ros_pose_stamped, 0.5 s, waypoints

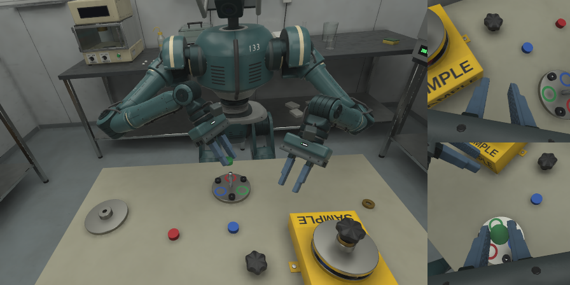R 429 -48 133, 38 47 -80, 79 -61 1, 26. L 510 103 101, 44 -45 -78, -71 -71 1, 29. Base. Camera 952 -55 552, -82 -5 -57, 0 100 -8
right_pose: {position: {x: 0.4293, y: -0.0484, z: 0.1334}, orientation: {x: -0.850, y: -0.420, z: -0.289, w: 0.134}}
right_gripper: {position: 0.0263}
left_pose: {position: {x: 0.5099, y: 0.1031, z: 0.1012}, orientation: {x: 0.872, y: -0.359, z: 0.308, w: 0.130}}
left_gripper: {position: 0.0293}
base: {forward: 0.0000, left: 0.0000, turn_left: 0.000}

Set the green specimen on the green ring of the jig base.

right_pose: {position: {x: 0.4392, y: -0.0104, z: 0.0474}, orientation: {x: -0.815, y: -0.482, z: -0.280, w: 0.158}}
right_gripper: {position: 0.0236}
left_pose: {position: {x: 0.5099, y: 0.1031, z: 0.1012}, orientation: {x: 0.871, y: -0.360, z: 0.306, w: 0.134}}
base: {forward: -0.0001, left: -0.0001, turn_left: 0.000}
